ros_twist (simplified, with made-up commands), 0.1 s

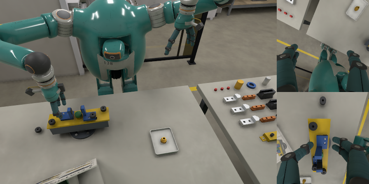R 426 -263 986, -4 0 -100, -100 -5 4, 50, tips 0 -34 145, 12 33 147, -12 33 147. L 300 270 1151, 1 0 -100, 42 -91 1, 126, tips 0 75 145, 12 -74 147, -12 -74 147. Base. Camera 939 -50 1548, -69 15 -70, 20 98 2

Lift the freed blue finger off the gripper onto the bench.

right_twist: {linear: {x: 0.009, y: 0.064, z: -0.035}, angular: {x: -0.05, y: -0.03, z: -0.24}}
right_gripper: {position: 0.050}
right_thumb: {thumb_x: 0.000, thumb_y: 0.000, thumb_z: 0.000}
right_index: {index_x: 0.000, index_y: 0.000, index_z: 0.000}
right_middle: {middle_x: 0.000, middle_y: 0.000, middle_z: 0.000}
left_twist: {linear: {x: 0.000, y: 0.000, z: 0.000}, angular: {x: 0.00, y: 0.00, z: 0.00}}
left_gripper: {position: 0.126}
left_thumb: {thumb_x: 0.000, thumb_y: 0.000, thumb_z: 0.000}
left_index: {index_x: 0.000, index_y: 0.000, index_z: 0.000}
left_middle: {middle_x: 0.000, middle_y: 0.000, middle_z: 0.000}
cmd_vel: {linear: {x: 0.000, y: 0.000}, angular: {z: 0.00}}
